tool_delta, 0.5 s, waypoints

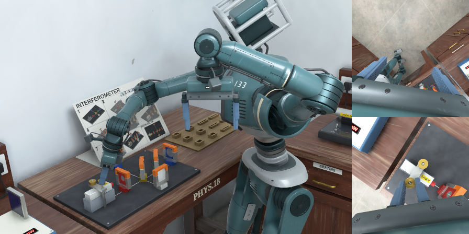R -314 843 1511, -36 93 -2, -6 0 100, 24. L 58 495 1134, 0 100 -1, -99 0 14, 110. Base. Camera 1824, -2 38 92, 100 7 0

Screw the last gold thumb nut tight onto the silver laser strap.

R497500509500499500476 L500500500 B500500500
